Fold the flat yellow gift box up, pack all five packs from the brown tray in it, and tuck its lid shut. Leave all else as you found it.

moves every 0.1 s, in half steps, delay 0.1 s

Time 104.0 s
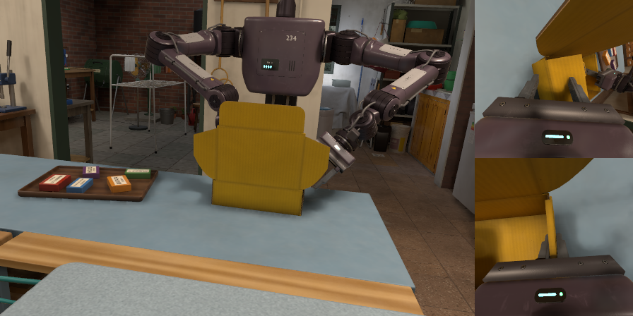C515 R491597501491590457402499520010e437497559 L549578488430568479431442544062e652499544

L483542536494500500500
L487538529496500495500
L493530506497496490468
L495526497500492484500
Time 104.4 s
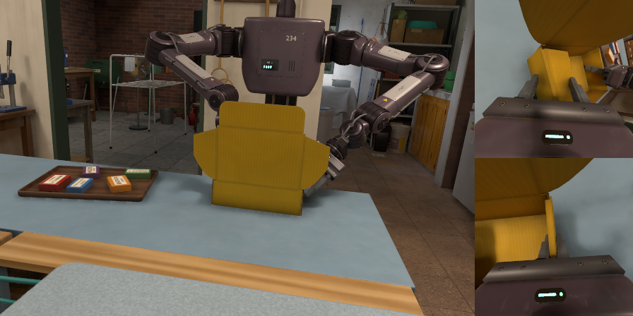C515 R491597501491590457402499520010e437497559 L545585493430566474431445547062e651503545

L498526494502488477500
L501522489500486471500
L503520487500484469500
L497516490500484469500
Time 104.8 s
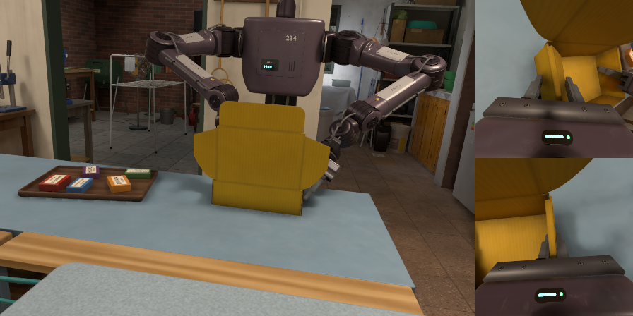C515 R491597501491590457402499520009e437497559 L546590491444576468419458541040e647503541

L498516492500484469500
L499514490497484468500
L502512491495484468500
L506504492494484471500e442498462
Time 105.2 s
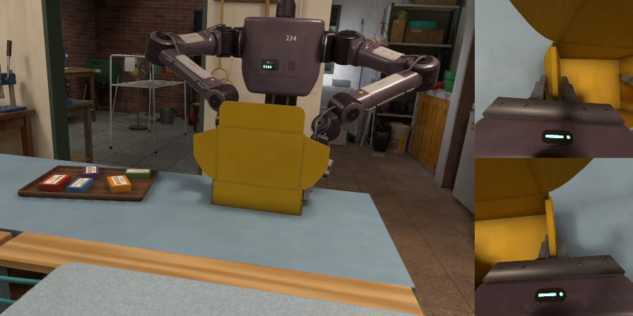C515 R491597501490590457402499521010e437497559 L547592490468586461407480530031e637504533

L514500492494484473500
L519496493496488478500
L517496495498494486500
hold
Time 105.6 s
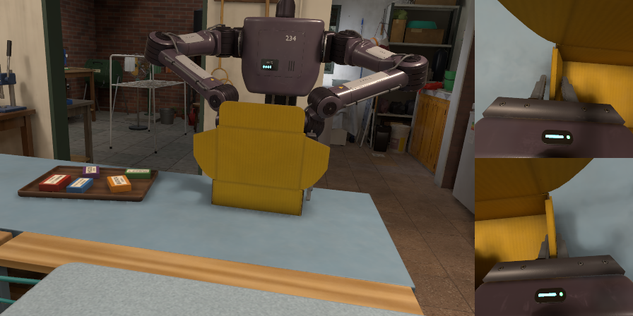C515 R491597501490590457402500521010e438497559 L549593488490589455402499521031e627504527

hold
hold
R500500500500500500500
hold
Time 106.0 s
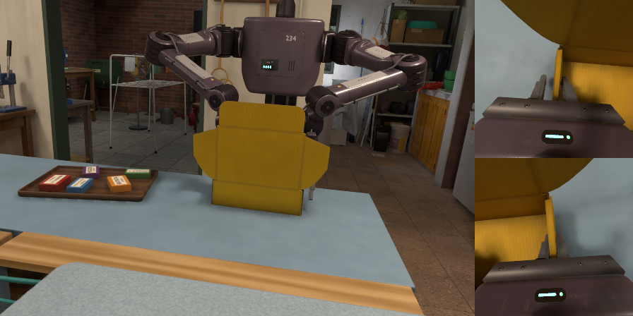C515 R491597501490590457402500521009e437497559 L550592488493589454402502520031e626504527

hold
hold
hold
L510496506499498496500
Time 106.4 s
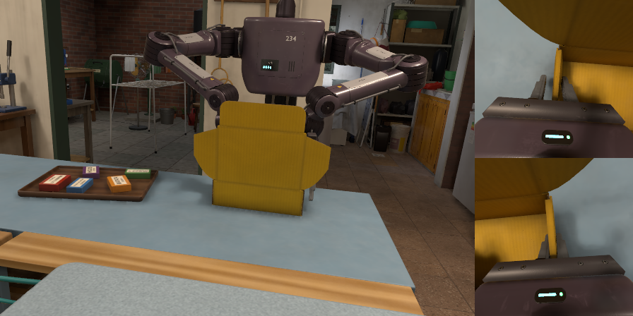C515 R491597501491590458402500520010e437496559 L550592487493589454402502520031e626504527

R499502502 L516494506496496495470
L513494503
hold
L506500500
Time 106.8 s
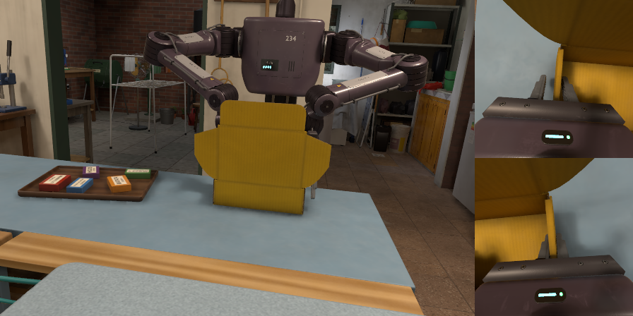C515 R491597501492590457402500519010e437496559 L551592488495588453402504518031e626504527

hold
hold
L510500499
L504500501
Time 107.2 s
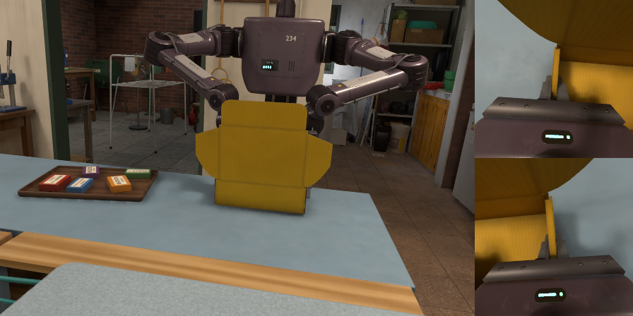C515 R492597501493590457402501519010e437497559 L551591489493588453402502519009e627503527

L498500501499500498500
L494500502500500500500
L492500502501502502500
L493498504501502504500
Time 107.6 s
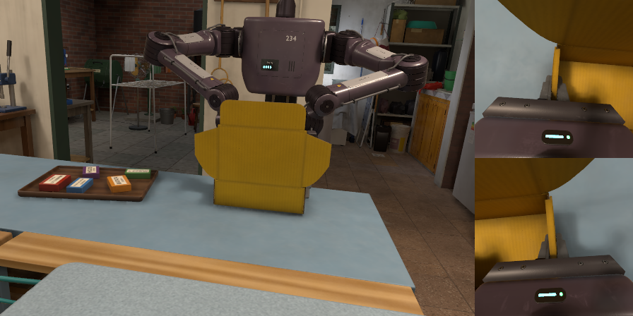C515 R492597501492590458402501519010e437496559 L550592489493588453402502519009e626504527

L495498504501502504500
hold
hold
L497512505501502504507
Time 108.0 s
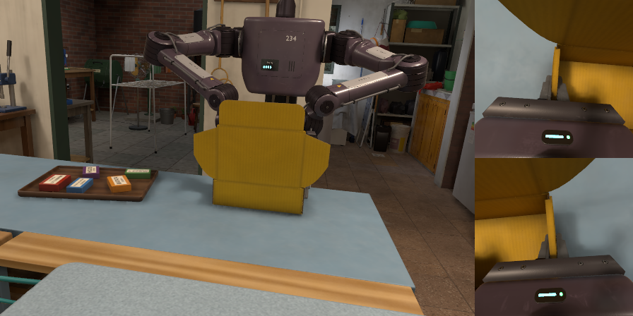C515 R491597501492590458402500520010e437496559 L549592488492588454402501520009e626504527

L495526505
L499528504
L499532504
L499534504500500500507
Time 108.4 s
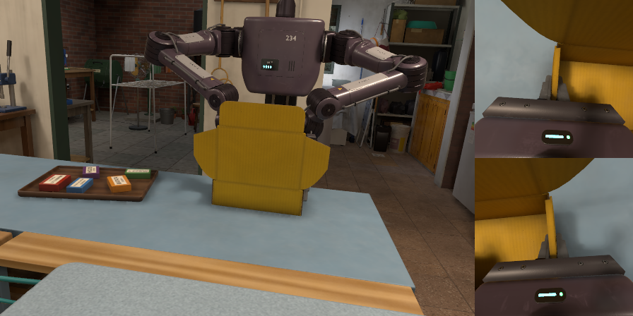C515 R491597502491590458402500520010e437497559 L549594489490588453402500520009e627505527

L499530504
L499530502
L499530502
hold
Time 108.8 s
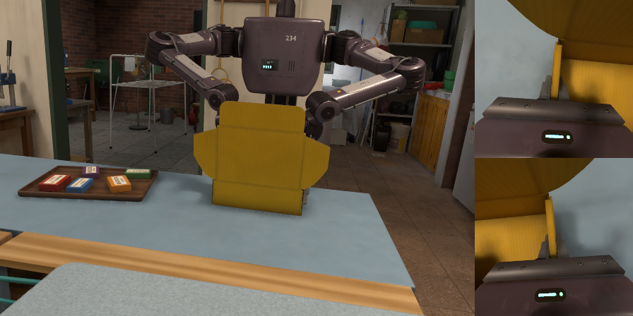C515 R491597502491590458402500520009e437497559 L549596489491589456402500520010e626506527

hold
hold
hold
R497494497492500502525 L501508502494502502524
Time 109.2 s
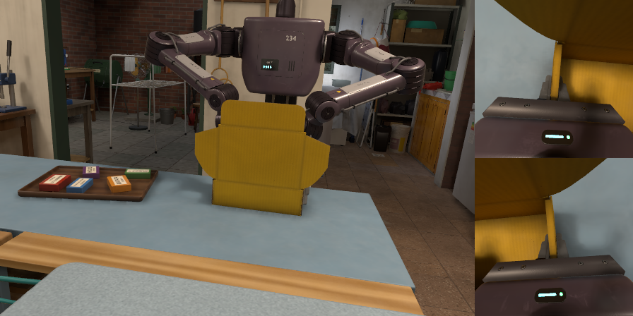C515 R491597502491590458402500520009e438497559 L549596489491589456402500520010e625506527

R495490497488500501500 L501494502
R495488497488502501500 L498488501
R496488501 L499488502
R499482504496500501500 L502484506
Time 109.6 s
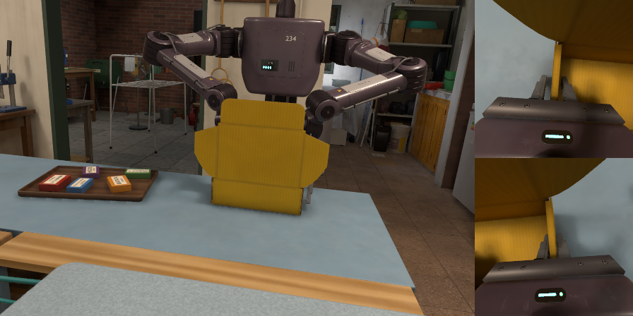C515 R490595501490588454402500521020e436496560 L549595489491589455402500520034e626506527

R500470508 L502474508
R501450512 L502456508
R500432516 L503440510
R491426521501498502500 L506430515501500502500
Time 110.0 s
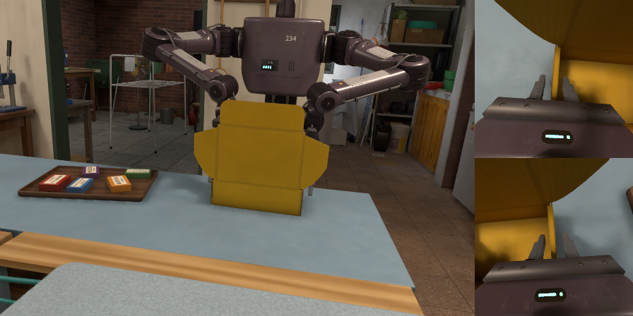C515 R490587503490588453402500521034e434493561 L549588490490588454402500521034e628504527

R478428527502494501540 L513426515501502504500e523466506
R459444532504488501500 L523434514502504508500e545466519
R440464538506484500500 L530448512504508513500
R425484542506480500500 L543466511504512522500
